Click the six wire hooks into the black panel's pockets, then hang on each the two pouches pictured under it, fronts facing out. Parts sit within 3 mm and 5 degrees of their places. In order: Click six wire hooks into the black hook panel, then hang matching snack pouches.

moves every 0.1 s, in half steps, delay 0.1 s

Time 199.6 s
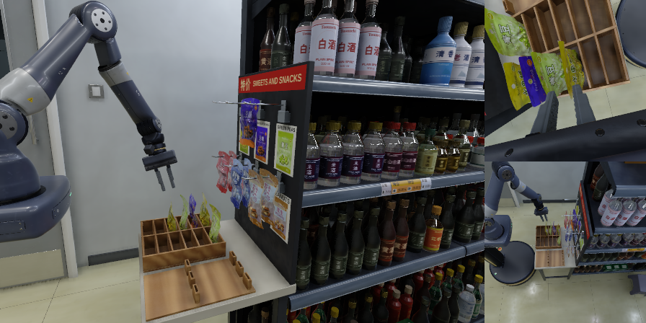C513 R440579469531593482410523464023e397449447

hold
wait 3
R501500498
hold
hold
R500498497
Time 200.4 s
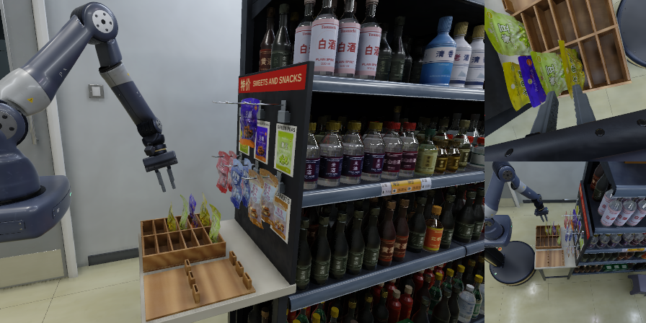C513 R440579469532593482410524464023e397450447

hold
R501500496
R502512494495500511500
R502526490491500523500
R504538488492500521500
R503544485494500515500
R503544485
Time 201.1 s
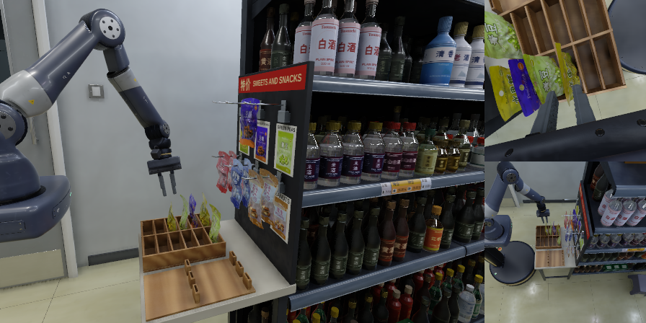C513 R441586467519595477408510463023e404457450

R505542486500500503500
R504536488
R502528490
R500516493
hold
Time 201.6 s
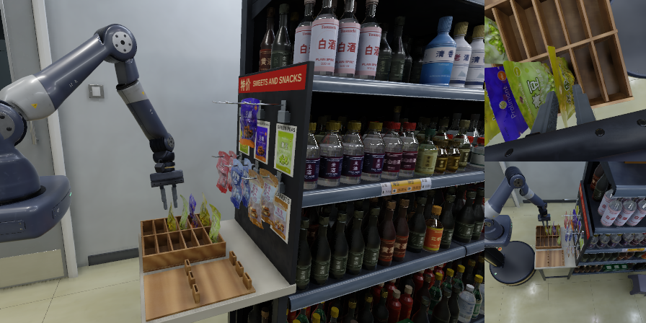C513 R442596464517596476407507463023e409463452

hold
R498498499500500500477
hold
hold
hold
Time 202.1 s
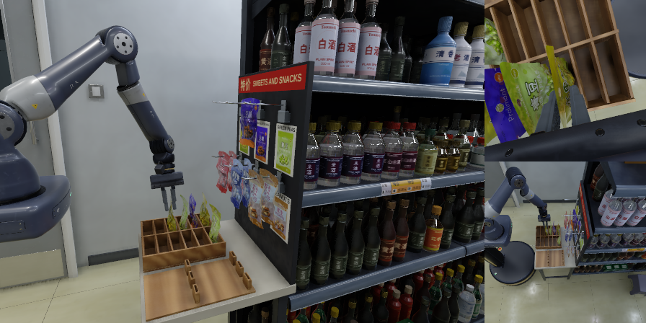C513 R442596464517596476407507463011e409463453

hold
hold
hold
hold
R500476497
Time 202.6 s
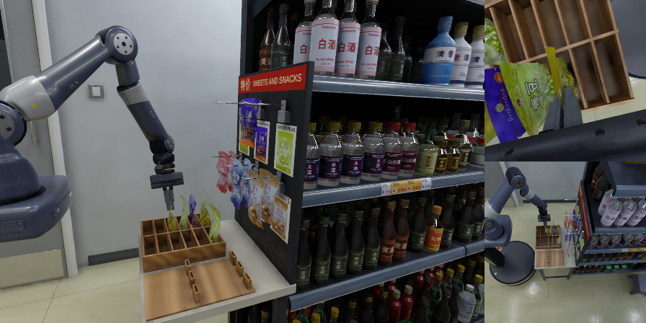C513 R442596464517596476407507463002e409463453

R500450497
R498426499
R498412499
R498406499
R498406499
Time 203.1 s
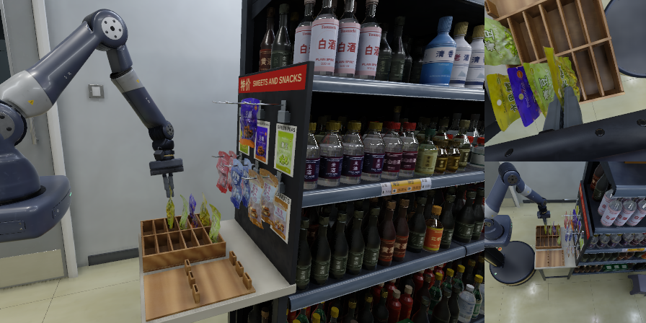C513 R442579464517596477407507463002e401450444

R498402499
R500404497
R504406498
R510406500
R516406501
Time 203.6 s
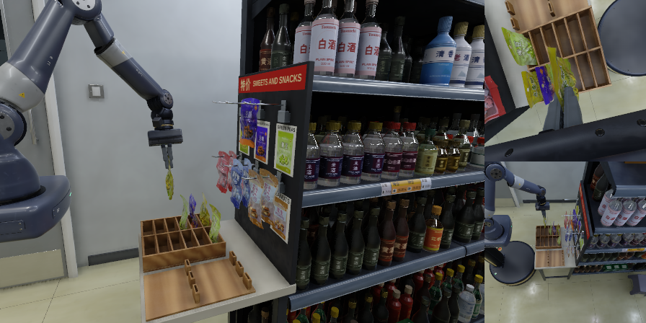C513 R443553464517596476407507463002e391438432

R520408502
R527408504501500498500
R531412505
R534414504
R538414505
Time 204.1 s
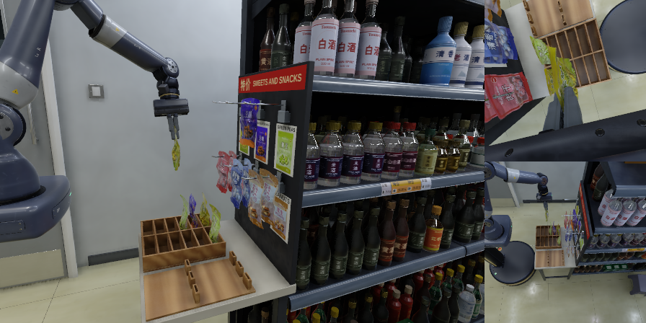C513 R448530466517596477407508463002e387434426

R541420507500500497500
R545428509
R550444513499500502500
R553460515498500506500
R553476515497500508500
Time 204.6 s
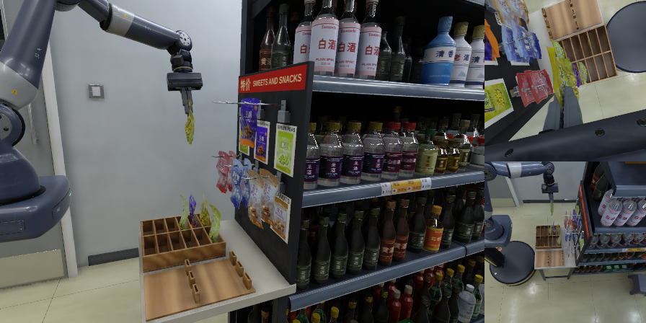C513 R460510469517596477407508463002e390435426

R550486516497500508500
R544494514498500506500
R535498510497500505500
R518498503
hold
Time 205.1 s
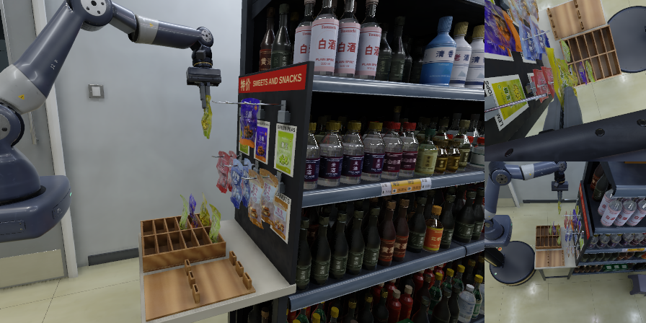C513 R474506474511596473407500463002e403446435

R497498498
hold
hold
hold
hold
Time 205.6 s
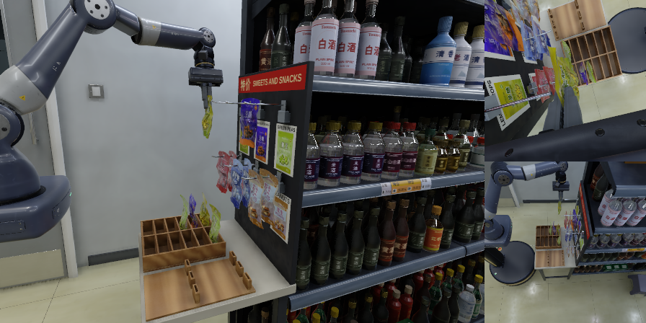C513 R474506474511596473407500463002e403445435

R506500499502500501500
R513502499
R513502499
R510500500
R509500501
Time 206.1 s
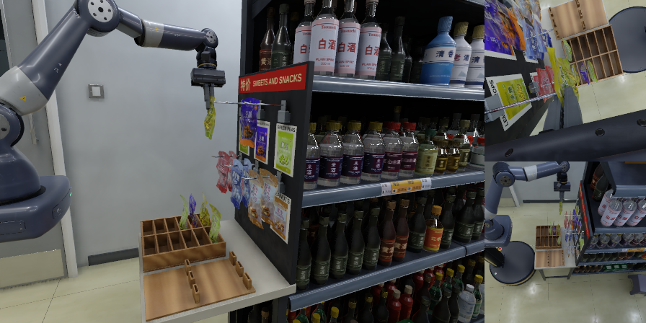C513 R476507474510596474407500463002e405447436

R509502501
hold
hold
hold
hold
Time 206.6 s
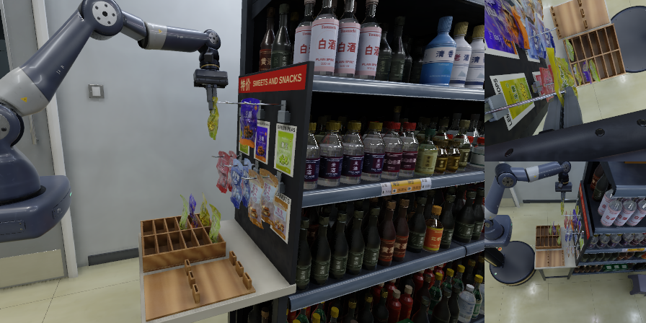C513 R478507475510596474407500463002e407449437

hold
R515502503502500497500
R530504509504500491500
R544502514505500482500
R550498516508500474500
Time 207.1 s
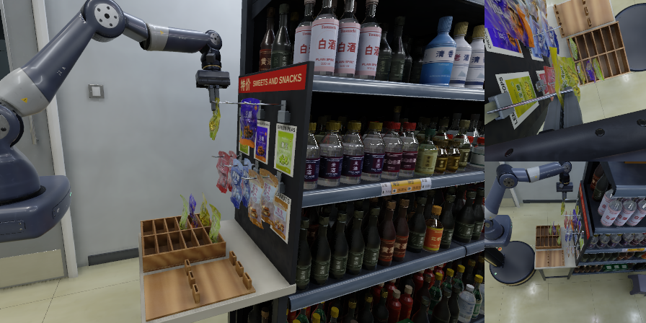C513 R483508477515596476407505463002e409451438

R552496517512500472500
R550496516512502472500
R542496513509502477500
R532498510505500482500
R517498504504500488500
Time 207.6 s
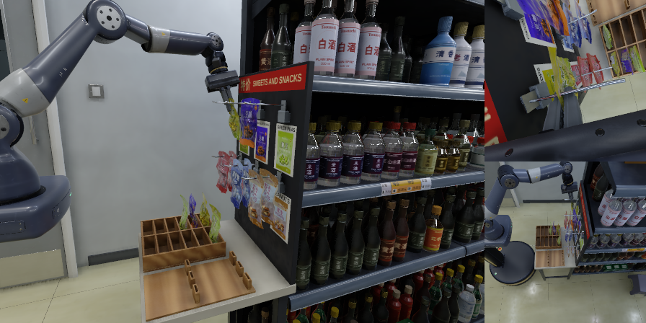C513 R496508482536592484411529466002e409451438

R503498500
hold
hold
R500498497502500501512
hold
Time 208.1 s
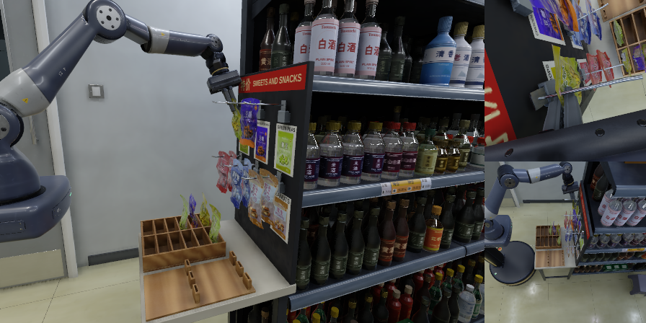C513 R497508483539591485412533466003e409451438

R498498496500500500500
R497498498
hold
hold
hold
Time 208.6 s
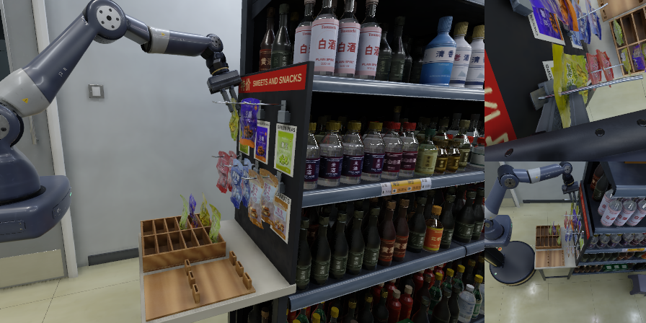C513 R497508483539591485412533466014e409451438

hold
hold
hold
hold
hold
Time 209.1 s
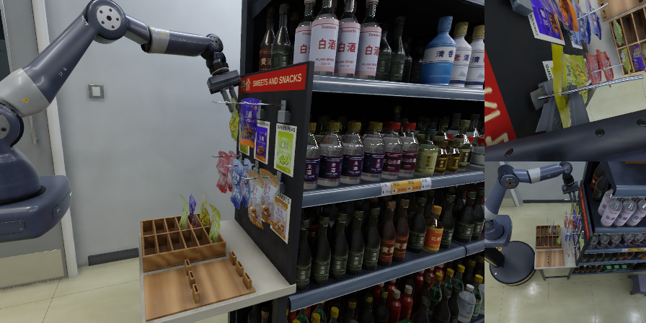C513 R497508483539591485412533466014e409451438

hold
hold
hold
hold
hold
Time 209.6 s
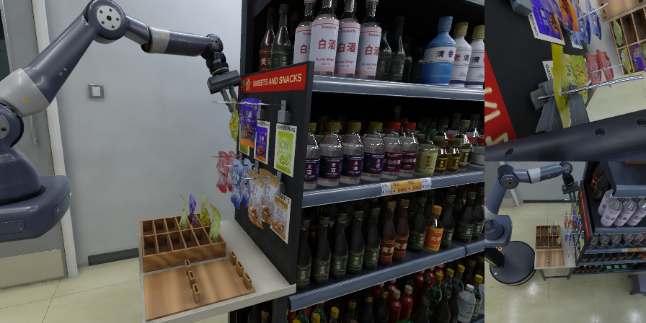C513 R497508483539591485412533466014e409451438

hold
hold
hold
hold
hold
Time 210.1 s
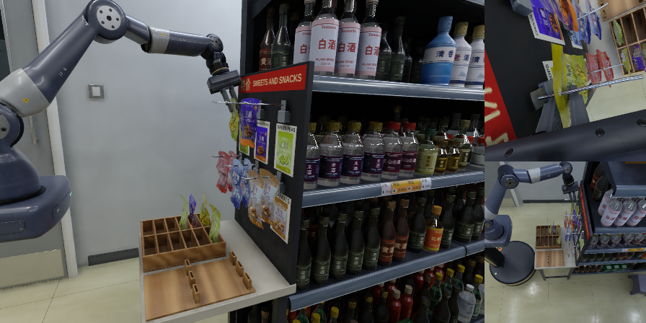C513 R497508483539591485412533466014e409451438

hold
hold
hold
hold
hold
hold
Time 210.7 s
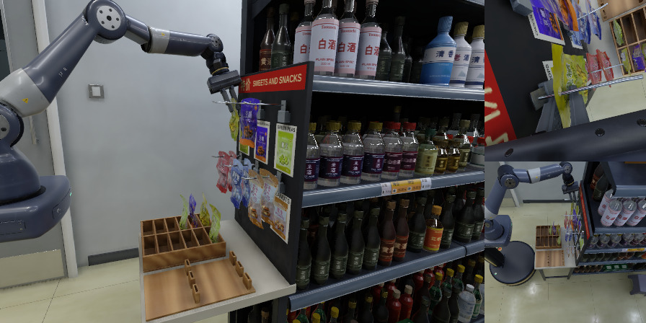C513 R497508483539591485412533466014e409451438

hold
hold
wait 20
R498498496500500500505
R495498497
R493498495
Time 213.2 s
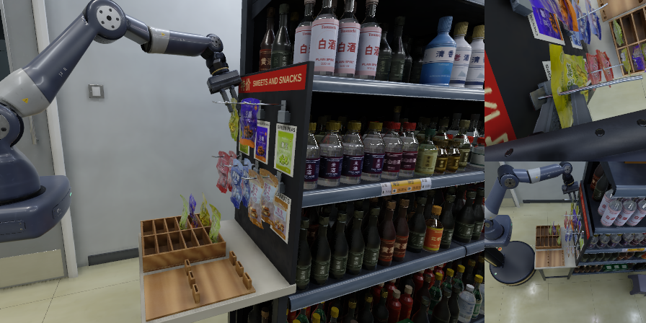C513 R497508482539591485412533466019e408451438

R492490497
R494478501500500500504
R494462505
R494452508
R494452508
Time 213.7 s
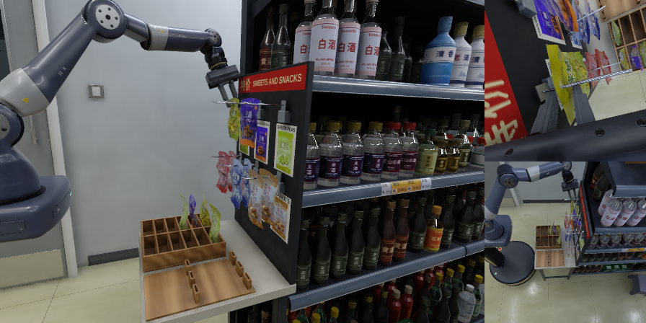C513 R496501484539591485412532466023e408450438

R493458507
R495472504
R498488499500500500503
R500498497
hold
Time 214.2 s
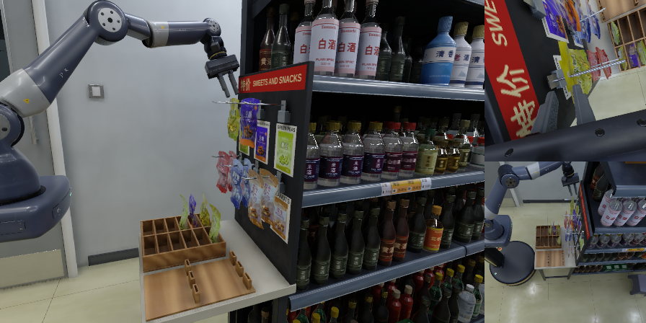C513 R495495485539591485412532466026e408452439

hold
hold
hold
R474498489
R446498477500500503496
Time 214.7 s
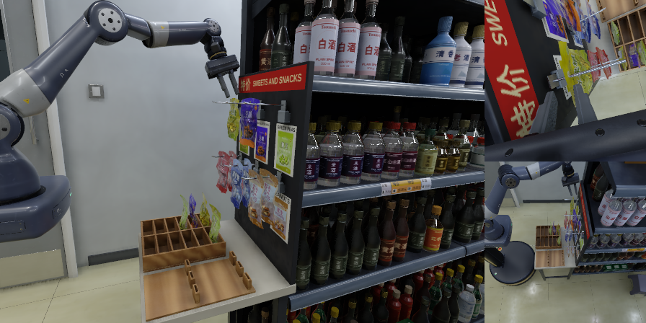C513 R493495485539591485412532466026e406449438

R422494468
R410498464499498504497
R403500461
R404508462499500504500
R414528466498500506500
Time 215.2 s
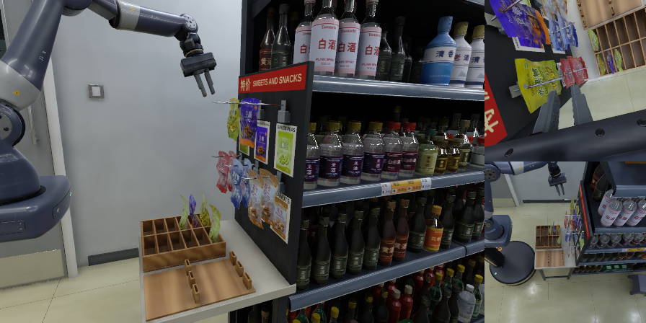C513 R472495476537592485411530465019e392437428

R430550475
R449574486498500503500
R467590494
R477598498
R478598497500500503500
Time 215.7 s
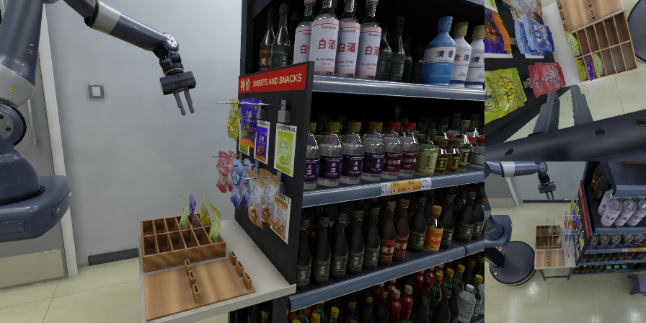C513 R457517472535592483411527464019e383432423

R477596498
R477598498
R477598498499500502500
R478598497
R480596498
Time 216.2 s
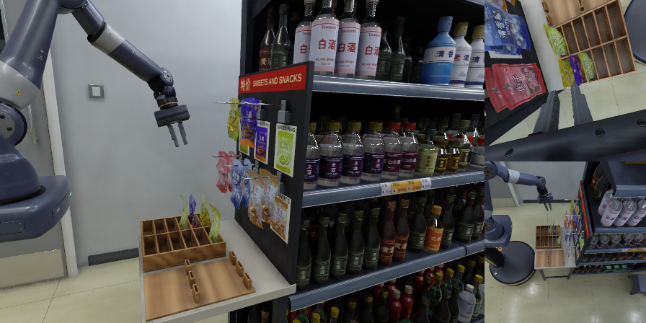C513 R450544472533593483410525464019e388437431

R481598499500500503500
R487592501
R494590501
R502582501
R506572502
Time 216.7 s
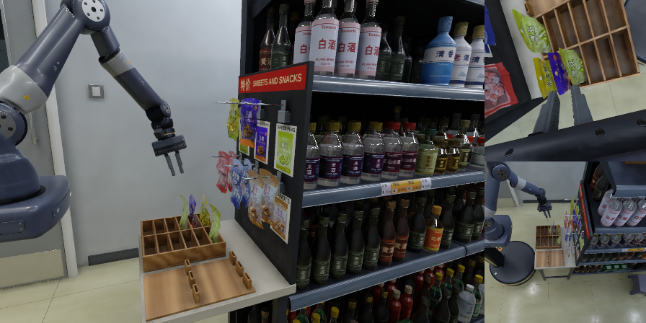C513 R448570472532593483410524464019e397447444

R509554501
R507536500
R503518500
hold
hold
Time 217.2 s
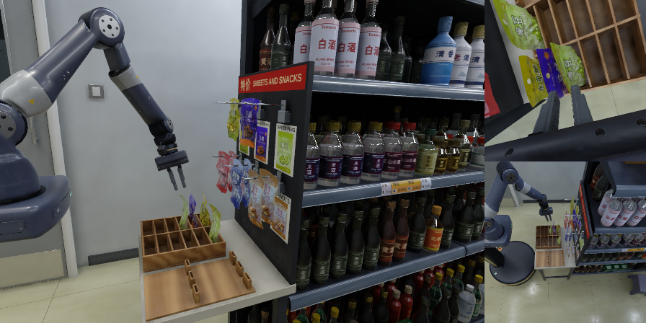C513 R449579473532593483410524464019e401453448

R508512496496500509500
R515530493491498520500
R514540490492498521500
R508542489495500514500
R503544485497500508500
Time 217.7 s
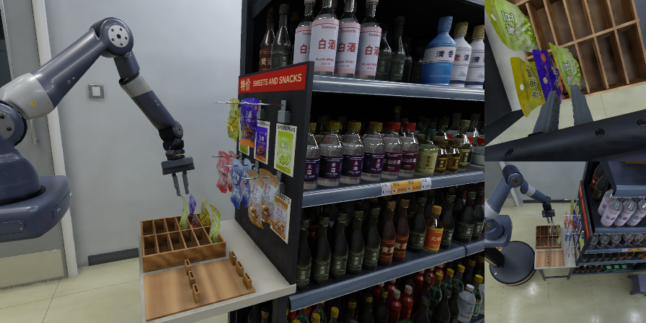C513 R452586472520595478408511463019e407458450

R503544485
R504538488
R501528491
R500514493
hold
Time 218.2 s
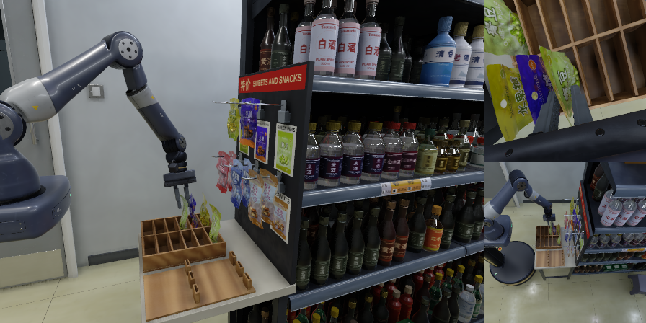C513 R453596469518596477408508463019e413467453

hold
R498498499500500500481
hold
hold
hold
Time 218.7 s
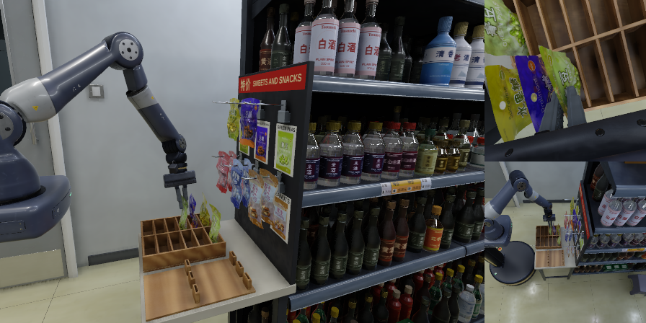C513 R453596469518596477408508463004e413467453

hold
hold
hold
hold
R500474497
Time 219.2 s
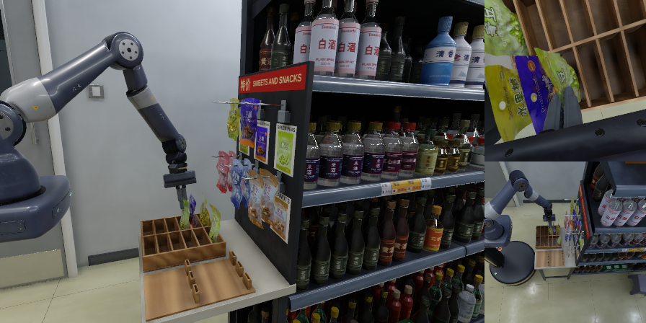C513 R453596469518596477408508463002e413467453

R498448499
R498424499
R498410499
R498402496
R498402496
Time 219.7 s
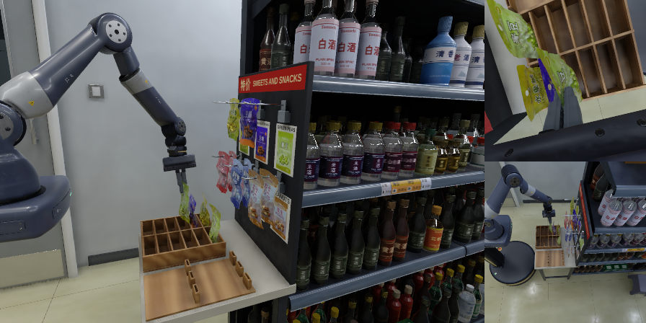C513 R453576469518596477408509462002e405453445

R500402497
R501402496
R505406486
R511408474
R521418456
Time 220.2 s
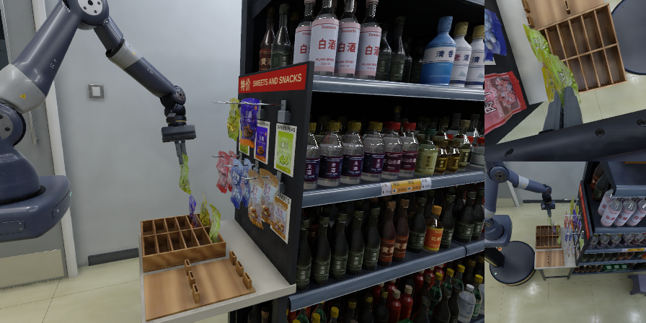C513 R454550466518596477408509463002e396441433

R526426442
R531438431
R536446425
R538452422
R536452420
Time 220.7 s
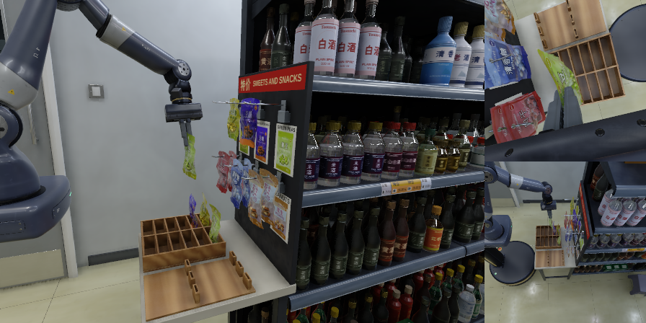C513 R463533448518596477408508463002e393434420

R535452422
R535452422
R535452422
R535452422
R537452423
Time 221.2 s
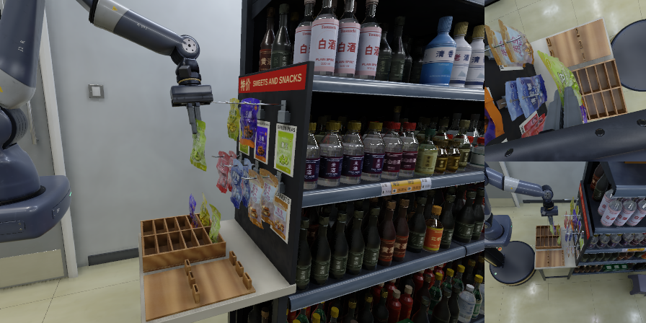C513 R472522429518596477408508463002e391432412

R537452423
R538454424
R541456431
R548464448499500502500
R558470465498500503500
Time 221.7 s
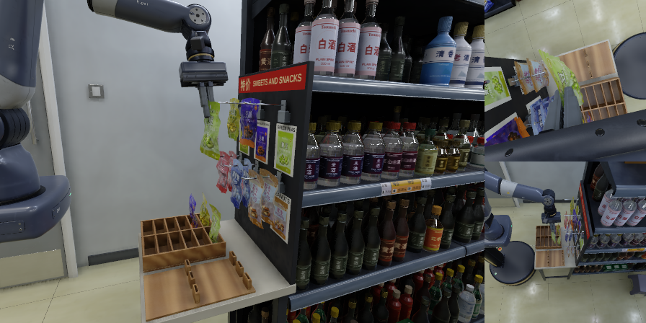C513 R485508409517596477408508463002e395433405

R561482486497500505500
R555490502497500508500
R545496509497500508500
R534498511498500506500
R517498507
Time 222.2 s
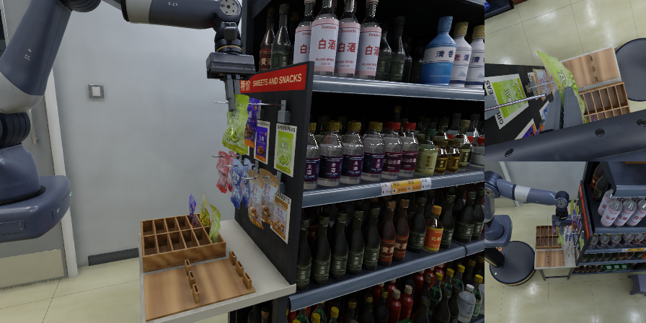C513 R499506409511596474407500463002e411441408

hold
hold
hold
hold
hold
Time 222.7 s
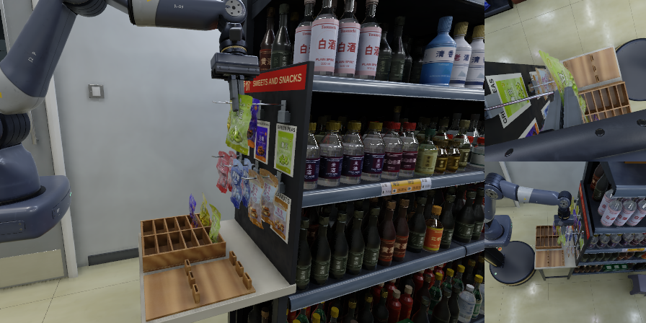C513 R500506409511596474407500463002e411442408

hold
R497498500
hold
hold
hold
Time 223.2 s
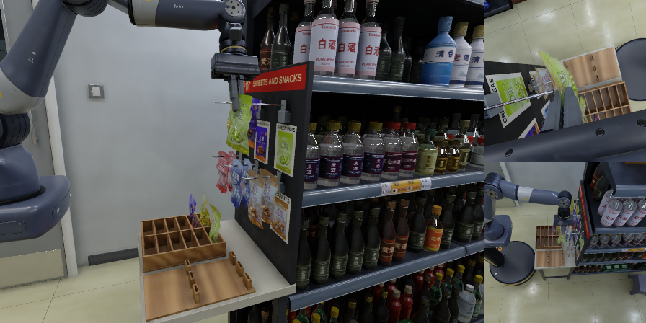C513 R500506410511596474407500463002e411442408

R503502500
R506504502497502500500
R508504503
R508504503500500500500
R508502503
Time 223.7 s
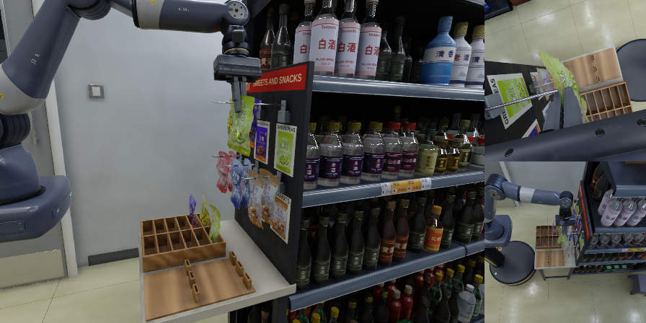C513 R502507410510596473407500463002e414444409

R508500503
hold
R504500501
hold
hold
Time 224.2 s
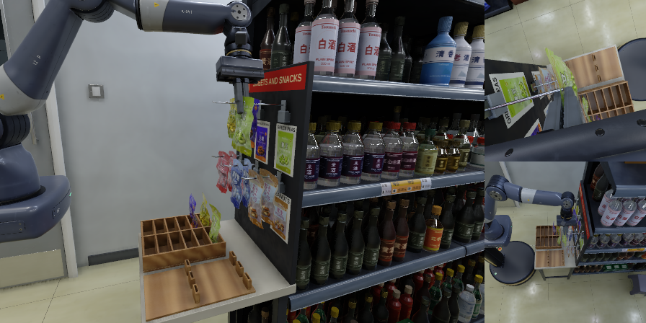C513 R503507411510596474407500463002e415444409

hold
hold
hold
hold
hold
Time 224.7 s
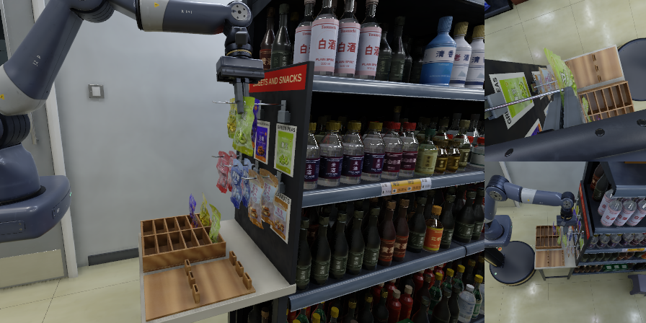C513 R503507411510596474407500463002e415444409

hold
hold
hold
hold
hold
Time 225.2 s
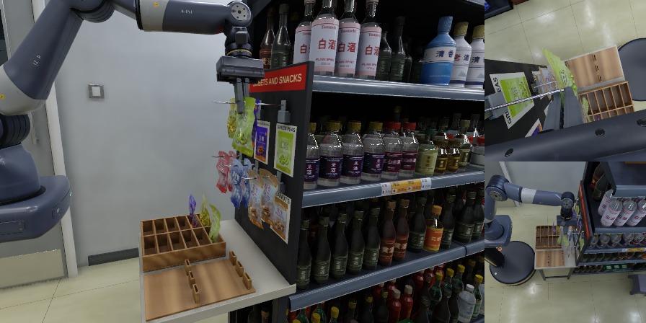C513 R503507411510596474407500463002e415444409

hold
hold
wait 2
R514500505502500494500
R532500510504500488500
R546498515505500482500
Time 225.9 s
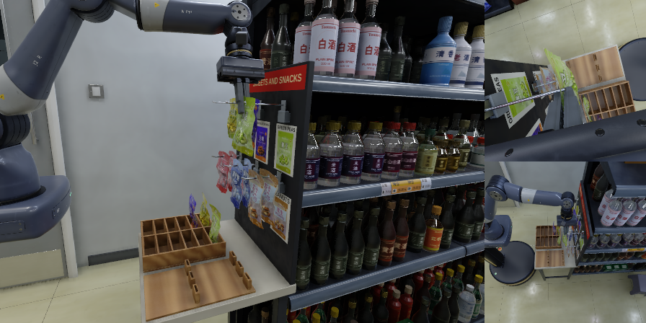C513 R505508412513596474407503464002e416445410

R553496518510498475500
R553496518511498471500
R549494517509500472500
R540494516509500477500
R531494512507498480500
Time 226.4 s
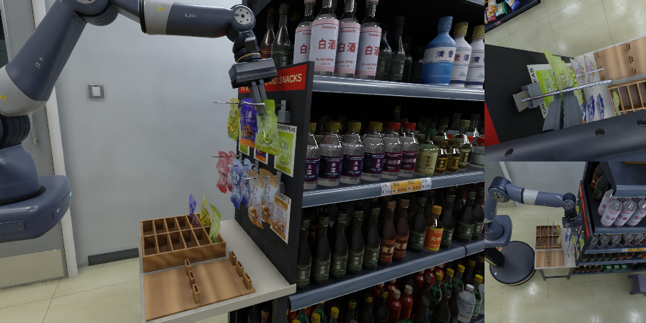C513 R518508416531593482410523464002e417446410

R517494504
R504494501501500496500
hold
hold
R500494500498498499512
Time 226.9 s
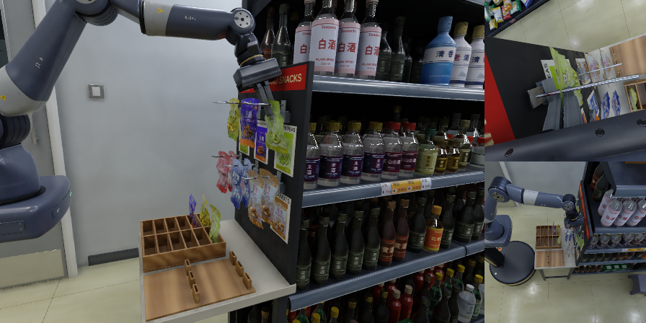C513 R522508418539591485412532465002e417446410

hold
R498498499500500500500
R497500498
hold
hold
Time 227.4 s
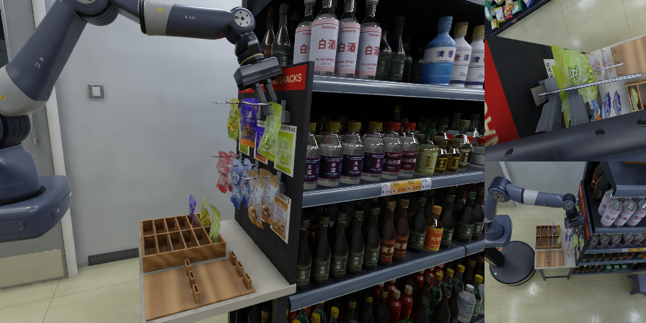C513 R522507418540591485412533465014e417446410

hold
hold
hold
hold
hold
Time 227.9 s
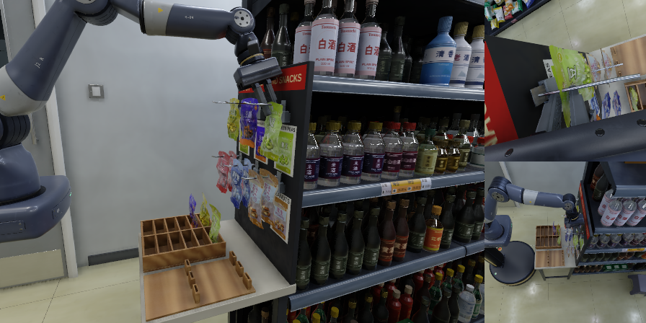C513 R522507418540591485412533465014e417446410

hold
hold
hold
hold
hold
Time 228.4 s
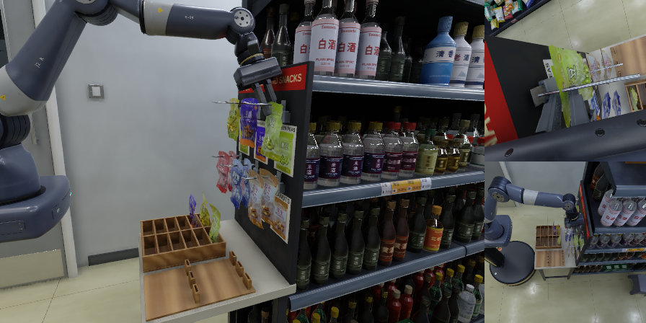C513 R522507418540591485412533465014e417446410

hold
hold
hold
hold
hold
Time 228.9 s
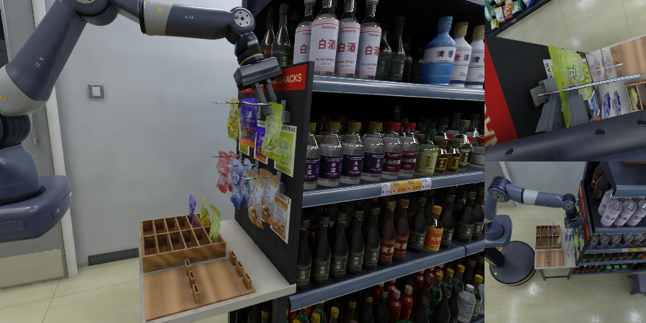C513 R522507418540591485412533465014e417446410

hold
hold
hold
hold
hold
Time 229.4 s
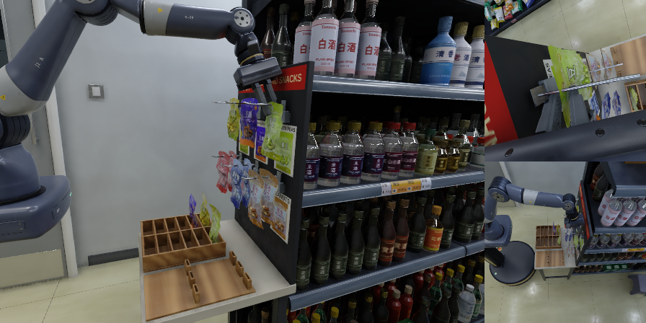C513 R522507418540591485412533465014e417446410

hold
hold
hold
hold
hold
